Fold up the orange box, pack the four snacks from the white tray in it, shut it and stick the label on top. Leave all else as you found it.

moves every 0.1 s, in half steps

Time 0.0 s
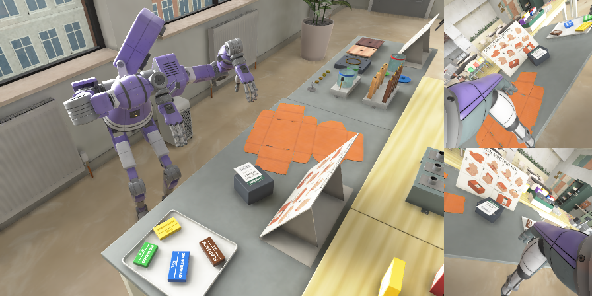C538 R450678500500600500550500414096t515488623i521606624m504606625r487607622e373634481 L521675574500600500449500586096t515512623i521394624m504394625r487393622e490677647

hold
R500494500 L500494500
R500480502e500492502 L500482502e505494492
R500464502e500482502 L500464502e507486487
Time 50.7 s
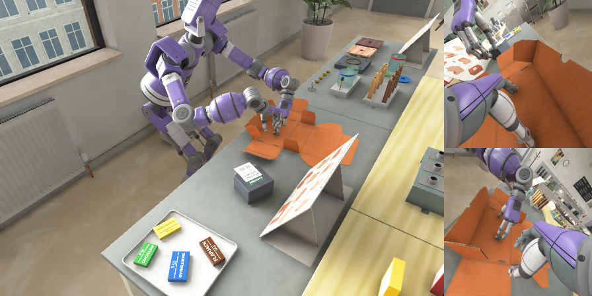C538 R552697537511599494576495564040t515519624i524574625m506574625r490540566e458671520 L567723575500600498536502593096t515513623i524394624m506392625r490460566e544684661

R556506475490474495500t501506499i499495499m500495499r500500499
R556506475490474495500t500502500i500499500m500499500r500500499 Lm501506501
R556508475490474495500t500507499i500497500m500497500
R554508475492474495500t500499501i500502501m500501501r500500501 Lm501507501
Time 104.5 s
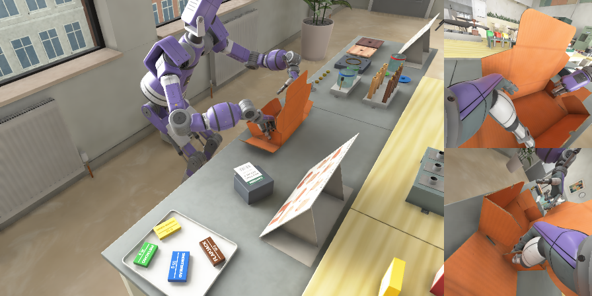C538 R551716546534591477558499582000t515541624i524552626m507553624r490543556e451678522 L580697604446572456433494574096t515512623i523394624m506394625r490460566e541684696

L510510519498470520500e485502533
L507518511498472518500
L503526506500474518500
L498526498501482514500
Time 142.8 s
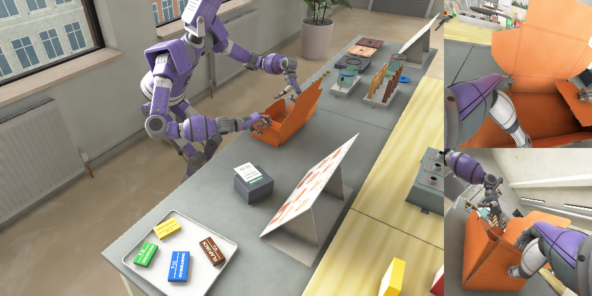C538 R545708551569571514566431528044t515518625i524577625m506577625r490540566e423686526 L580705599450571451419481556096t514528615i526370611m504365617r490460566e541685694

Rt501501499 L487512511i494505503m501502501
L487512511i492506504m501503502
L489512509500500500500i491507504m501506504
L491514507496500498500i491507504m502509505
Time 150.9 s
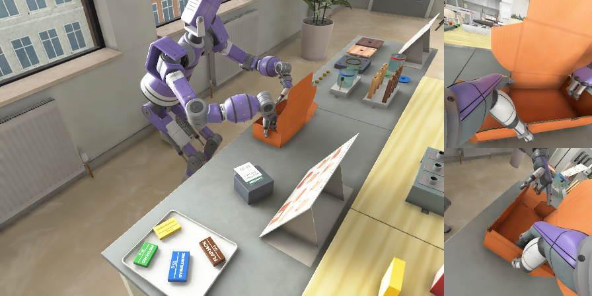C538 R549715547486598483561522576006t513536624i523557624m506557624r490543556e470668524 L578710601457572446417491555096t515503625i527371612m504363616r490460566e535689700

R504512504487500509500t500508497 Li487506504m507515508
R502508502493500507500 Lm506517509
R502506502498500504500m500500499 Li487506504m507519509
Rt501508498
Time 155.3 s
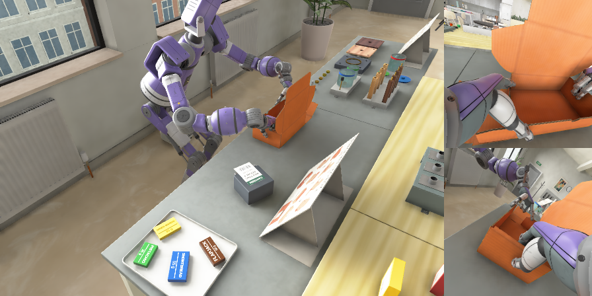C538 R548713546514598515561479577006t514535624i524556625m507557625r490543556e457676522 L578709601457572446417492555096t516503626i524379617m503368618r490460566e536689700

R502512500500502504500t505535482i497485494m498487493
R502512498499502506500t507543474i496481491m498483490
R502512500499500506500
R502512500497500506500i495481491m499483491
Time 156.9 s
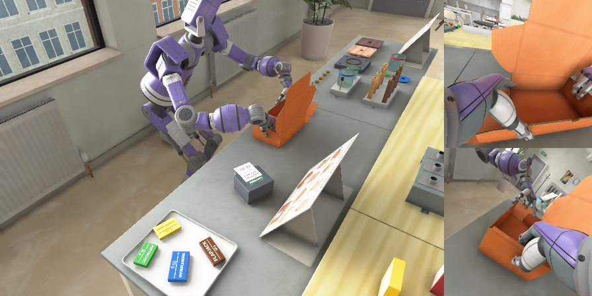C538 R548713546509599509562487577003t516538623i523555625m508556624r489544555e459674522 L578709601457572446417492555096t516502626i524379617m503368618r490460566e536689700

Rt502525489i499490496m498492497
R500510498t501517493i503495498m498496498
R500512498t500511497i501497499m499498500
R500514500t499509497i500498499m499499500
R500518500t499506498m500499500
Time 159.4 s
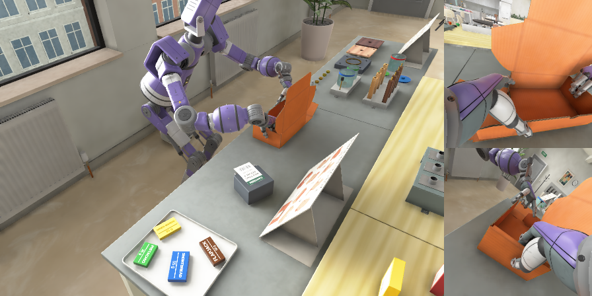C538 R549713546511599508562487577008t516535624i523558626m507558625r490541558e458675522 L578710601456572446417491556096t516498627i525374613m503365616r490460566e536689700

R496528500
R496522500
R498516500503500508500
R498512500
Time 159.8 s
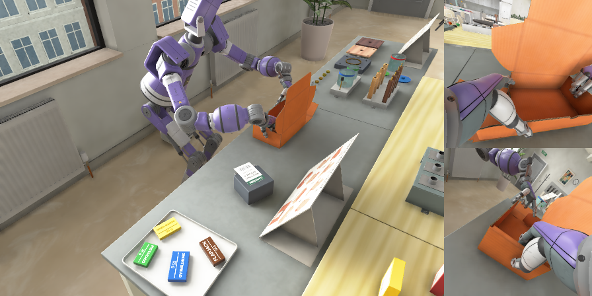C538 R549713546510599508563487577008t516535624i524558626m507558625r490540560e459674522 L578710601456572446417491556096t516498627i525374613m503365616r490460566e535689700

R498510500
R498510500502498504500
hold
hold
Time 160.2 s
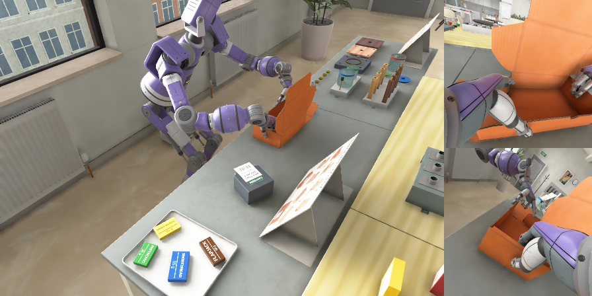C538 R548713546510599509562487577008t515535624i524558626m507559625r490540561e458674522 L578710601456572446417491556096t516498627i525374613m503365616r490460566e535689700

R500512502502500504500t500505499i500497499m499497499
R500512502502500502500t501518494i498490496m499491496r500500501
R500512502504500500500t504532485i497483493m499484492r500501500
R498512500506498501500t506541476i496479489m499480488r500501498
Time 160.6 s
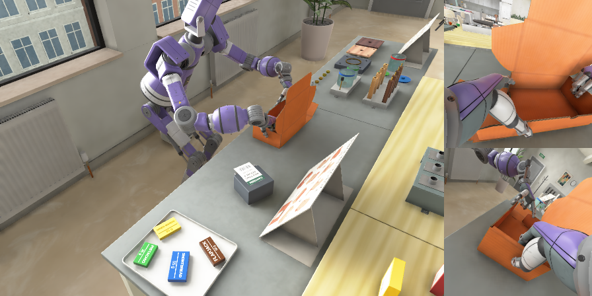C538 R549713546511599511562484577004t515537624i523556625m507556625r490542561e458675522 L578710601456572446417491556096t516498627i525374613m503365616r490460566e535689700

Ri496480490r500501498
Rt506541476i496480490m498481489r500501498
R500510502t506541475r500501498
R500510502500500504500r500501498
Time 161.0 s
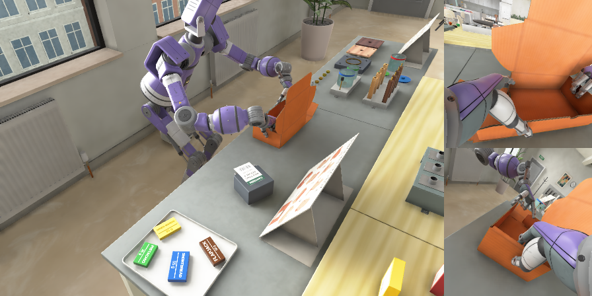C538 R549713546511599512562484577003t515538624i525555625m505556624r490544559e458675522 L578710601456572446417491556096t516498627i525374613m503365616r490460566e535689700

Rr500500498
R498510502498500504500
hold
R498510500498500504500
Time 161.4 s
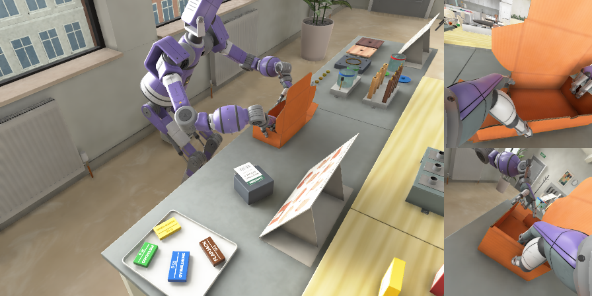C538 R549713546510599510562486577003t515538623i525556625m505556624r490544557e459675522 L578710601456572446417491556096t516498627i525374613m503365616r490460566e535689700

Rr500499498
R498510502500500504500
hold
hold
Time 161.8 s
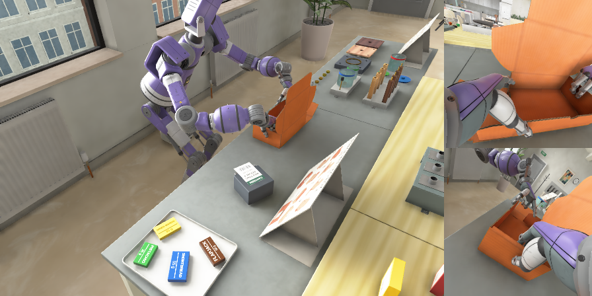C538 R549713546509599510562487577003t515538623i525556625m505556624r489543556e459674522 L578710601456572446417491556096t516498627i525374613m503365616r490460566e535689700

R498512500t506538478i495481491m500482490
Rt504532484i495484493m500486493r500500499
Rt503524489i498488495m500490495r500501499
R500510500t502516494i503493498m501493497
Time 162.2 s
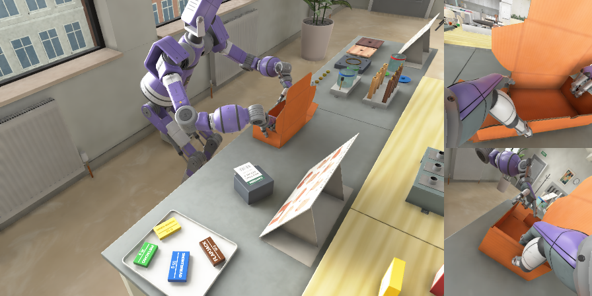C538 R548713546509599510562487577003t515538623i522556625m505556625r489544555e459674522 L578710601456572446417491556096t516497627i525374613m503365616r490460566e535689700

R500512500t502511497i502495499m502496498
R500514500t501508498i500496499m501497499
R498518500t500506499i500497499m500498500r500499501
R498522500t500505499i499498499m500499500r500499502
R498526500498500504500t500504499i500498499r500498503
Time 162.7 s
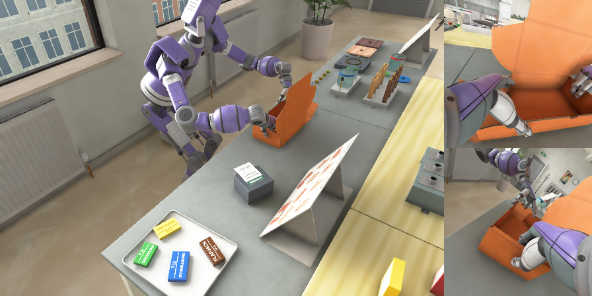C538 R549713546509599510562487577005t515537624i523557625m507557625r489544555e459675523 L578710601456572446417491556096t516497627i525374613m503365616r490460566e535689700

R498530500i500499500r500498504e500502502
R498534500t500503499r500498505e502502502
R496538500499500506500t500503499r501499506
R496538500
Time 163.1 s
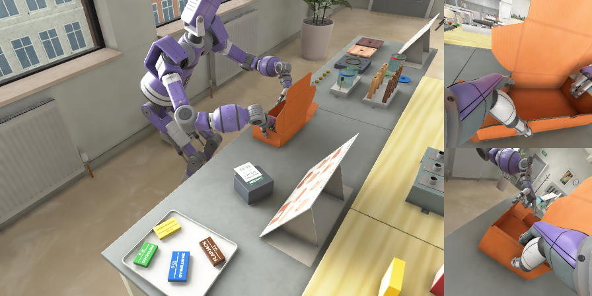C538 R549714546511599508562487577007t515536624i524557626m507557625r490542556e459674522 L578710601456572446417491556096t516497627i525374613m503365616r490460566e535689700

Rt500502499r500499506 Lt500497500i497501501m502503503
R496530500m499499499r500499506 Li495504503m504504504
R496524500503500508500t500502500 Li494506505m505507506
R496518500505498507500i500499499r500500506 Lt500496501i492506504m506510507
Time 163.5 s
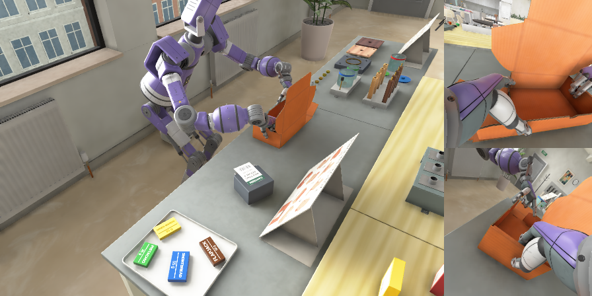C538 R549714546511599508563487577007t515536624i524558626m506558625r490540558e458674522 L578710601456572446417491556096t516495627i525376615m503364617r490460566e535689700

R498514502 Lt500494501i491501500m507513507
R498514502503500506500 Li490493495m507512506
R500516502
R500522502499500506500m500498500r500500504
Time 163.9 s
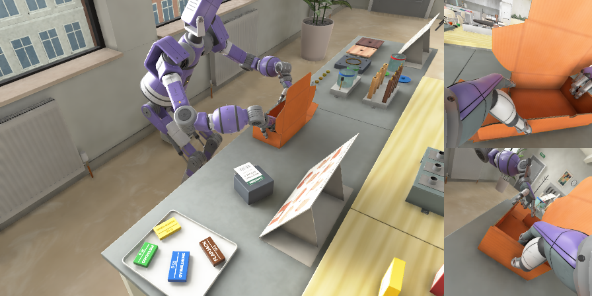C538 R549714546511599510563485577008t515536625i524558625m506558625r490540560e458674522 L578710601456572446417491555096t516493627i523379617m503364617r490460566e535689700

R500528502 Li501493495m501504501
R498532502499498508500 Li503493495m502504501
R498538500499498510500 Lm503505502
Li502493495m504510505
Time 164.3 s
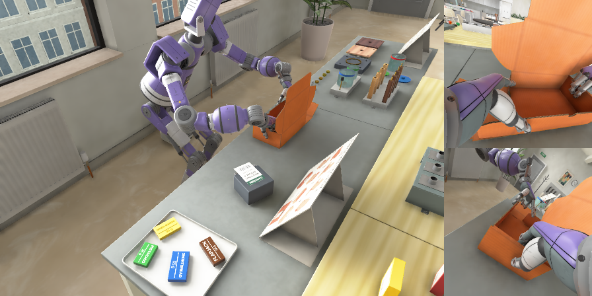C538 R549714546511599509562486577007t515536625i524558625m506558626r490540560e458674522 L577710601456572446417491555096t516491627i525377616m503363615r490460566e535689700

R496538500499500510500 Li499493495m504513507
R496534500 Lt500497500i496493495m503516509
R496526500
R498518500503498508500 Li496495496m500503503
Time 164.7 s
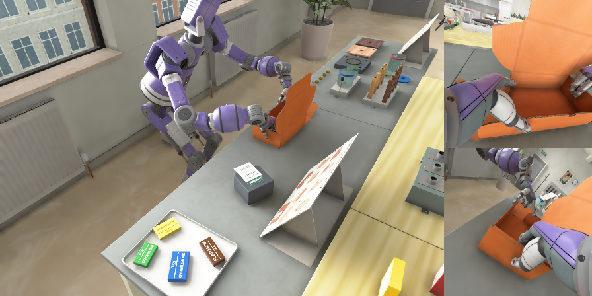C538 R549714546511599508563487577007t515536625i524558625m506558626r490540560e458674522 L577710601456572446417491556096t516491627i526377616m504365616r490460566e535689700

R498512502 Li494493494m500504504
R498508502 Li492493494m501507505
R498506502 Lt500496500i491489491m502513508
Lt501495500i491488490m504518510
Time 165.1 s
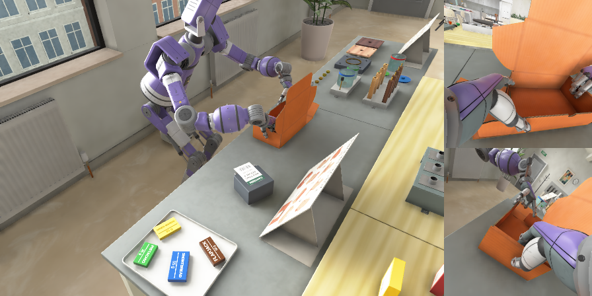C538 R548714546509599509563487577008t515536625i524559626m506558626r490540562e459674522 L578710601456572446417491555096t516489627i523374613m501361614r490460566e535689700

Lt501493500i493490491m507519510
hold
hold
R500506502502500502500t501511496i499493498m500493497 Li502500500m504507504
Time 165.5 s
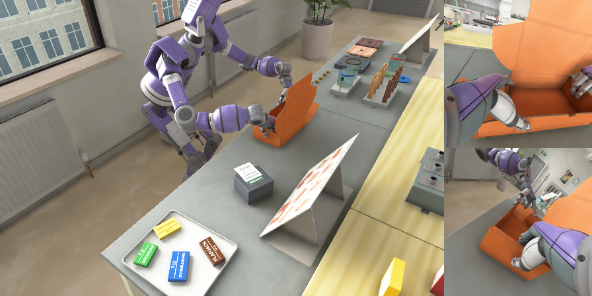C538 R548714546509599509563487577008t515536625i524559626m506558626r490540562e459674522 L578710601456572446417491555096t516488627i522373612m501361614r490460566e535689700

Rt503526489i497486495m499487493r500501500 Li503505504m506513507
R500508500504498500500t505539478i496479490m499480488r500501498 Li504507505m507515509
R500506500506498499500t506541475i495478489m498479487r500501497 Li500507505m505514508
R500506500t506541475i498478489 Lt501493500i496504502m504510505
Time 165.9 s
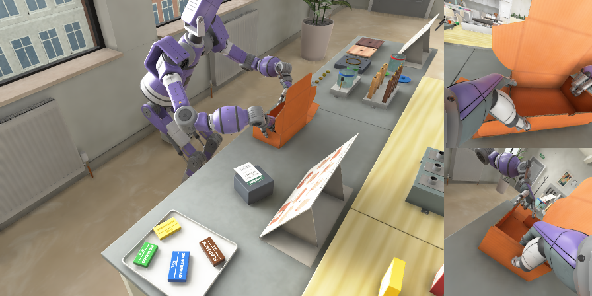C538 R548714546510599512562484577003t514538624i518556625m505556625r490542560e458675522 L578710601455572447418490556096t517487627i529380617m505367617r490460566e536689700

Rr500501497 Li490497499
hold
R500506504500500502500r500501498
R500506504498500504500 Li496488491
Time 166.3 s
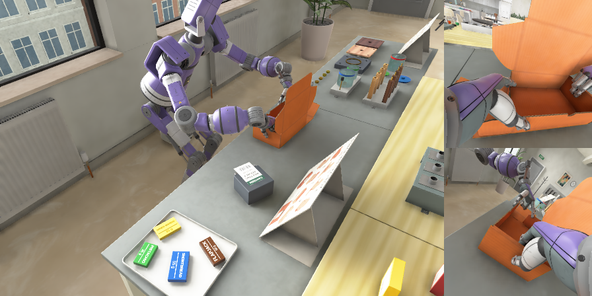C538 R549714546510599512562484577003t516538624i522556625m507556625r490543558e458675522 L578710601456572447418491556096t516486627i525379617m504366617r490460566e535689700

Rr500500498 Li495485488m505510505
R500506502498500504500 Lt501495500i493484487m505512506
Lt501498500i491486488m505515508
Lt501500500i490490492m505517509
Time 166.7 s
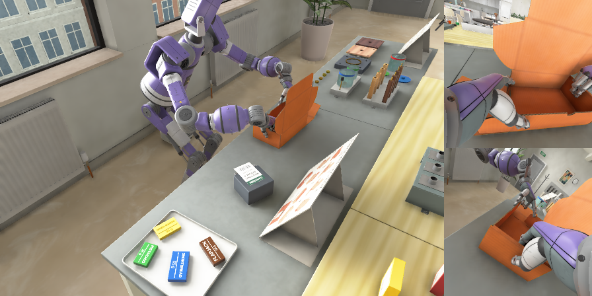C538 R548714546509599510563487577003t516539624i522557625m507556625r490543556e459674522 L578710601456572447418490556096t517484627i525374613m504363614r490460566e535689700

R498506500498500502500 Lt501501500i489493494
hold
Li501500500
Li502499499
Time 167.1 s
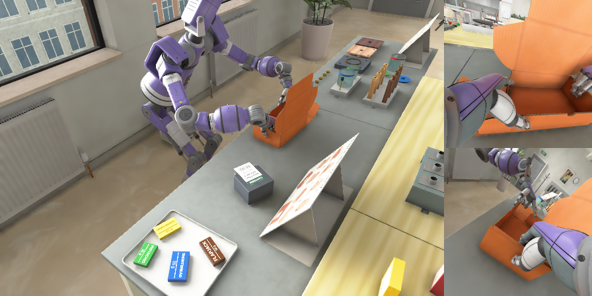C538 R548714546509599509563487577003t516539624i522557625m507556625r490543556e459674522 L578710601456572446417491556096t517485627i523373613m502363614r490460566e535689700

Rt504540476 Lt501499500
Lt501497500i498493495m505514507
Lt500496500i493491493
Rt503537479i498480491m498481489 Li489490492m505514507
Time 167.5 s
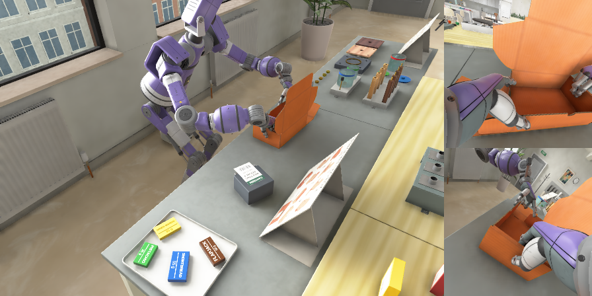C538 R548714546509599509563487577003t516539624i522557625m507556625r490543556e459674522 L578711601456572447418490556096t517485627i528376615m505365616r490460566e535689700

Rt502531485i499484494m498485492r500501499
R500508502t500523490i500488495m499488494
R500506500t499515494i500492497m500492496 Li498496498
Rt497510497i500495499m499495498 Li496497499
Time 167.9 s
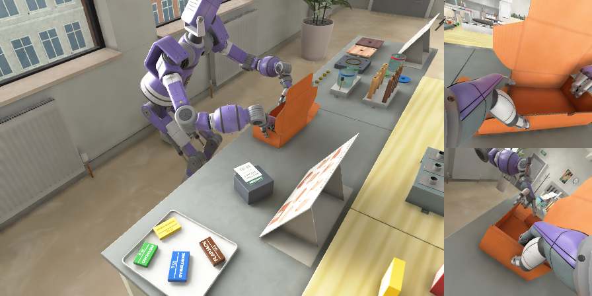C538 R549714546509599509563487577004t516538624i524557625m507556625r490544555e459674522 L578710601456572447417491556096t517485627i525375614m504364615r490460566e535689700

R498508502t497507498i499496499m499496498 Li495497498
R498510502t497506498i499497499m499497499r500499501 Li491492494
R500514500t499505499m500498499r500499502 Lt500496500i488489491
R500518500t499504499i500498499m500499499r500498503 Li488486488
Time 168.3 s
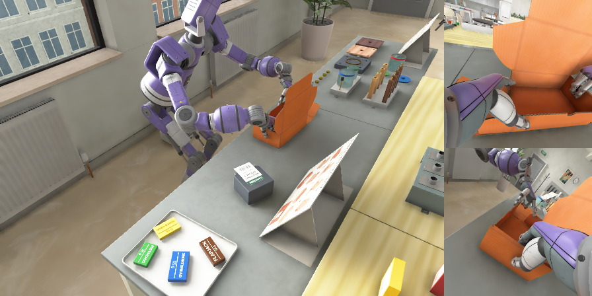C538 R548714546509599509563487577006t515536624i524557625m506557625r490543555e459674522 L578710601456572447417490556096t517484627i526374614m504365615r490460566e535689700

R498522500t499503499r500499504
R498526500t500503499m500499500r500499505
R498532500499498506500r500499505
R498536500i499498500r500499506
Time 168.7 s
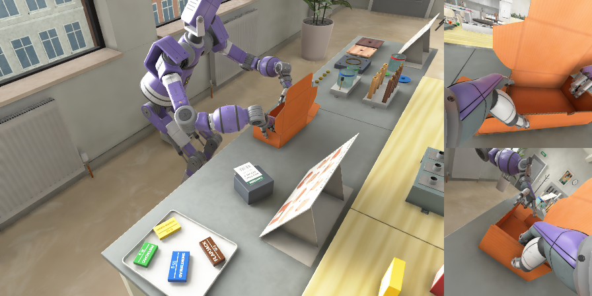C538 R549714546510599509562487577007t515536624i524557625m506557625r490542556e459675523 L577710601456572447417491556096t517483627i523372612m502362614r490460566e535689700

R498538500499500508500
hold
R496532500501500508500t500503499r500499507
R496526500i500499499
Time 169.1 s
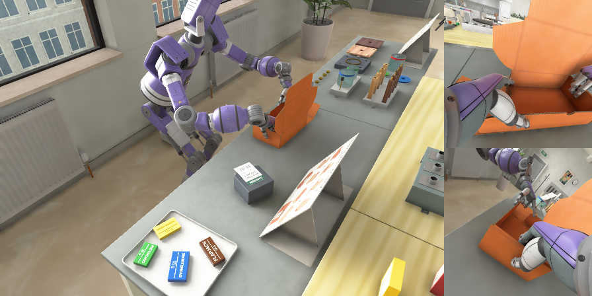C538 R549714546511599508563487577007t515536624i524557626m506557625r490541557e458675522 L577710602456572447417491556096t517483627i523372612m502362614r490460566e535689700

R498520500503498506500
R498514500
R498514500503500506500
hold
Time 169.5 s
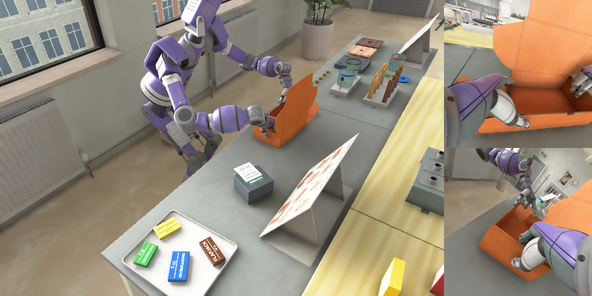C538 R549714546511599509562486577007t515536624i524559626m506558626r490540560e458675522 L577710601456572447417491556096t517483627i523372612m502362614r490460566e535689700

R500522500t500502500
R500528500499498508500
R498534500
R498538500499500508500
